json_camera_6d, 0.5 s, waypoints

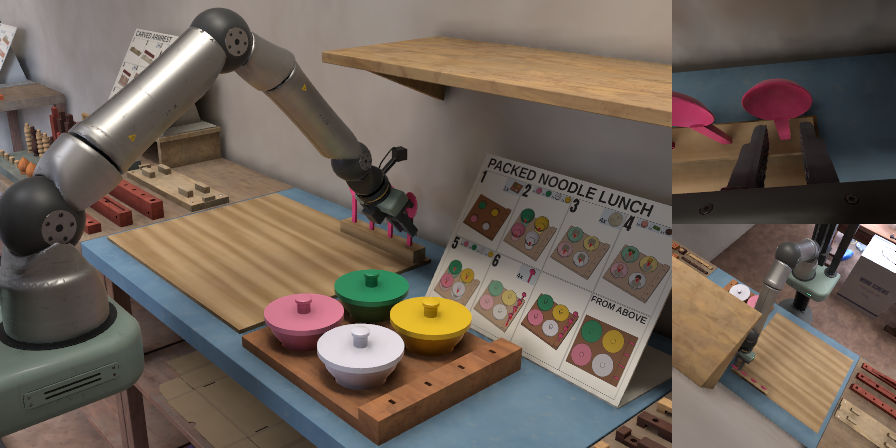R 144 8 1565, 52 57 64, 62 27 -74, 26. Base. Camera 650, -2 -93 -36
{"arm": {"position": [0.144, 0.008, 1.565], "rotation": [0.591, -0.778, 0.213, 0.620, 0.269, -0.737], "gripper": 0.026}, "base": [0.000, 0.000, 0.000]}

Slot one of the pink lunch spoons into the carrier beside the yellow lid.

{"arm": {"position": [0.152, 0.017, 1.575], "rotation": [0.590, -0.780, 0.208, 0.620, 0.273, -0.736], "gripper": 0.026}, "base": [0.000, 0.000, 0.000]}
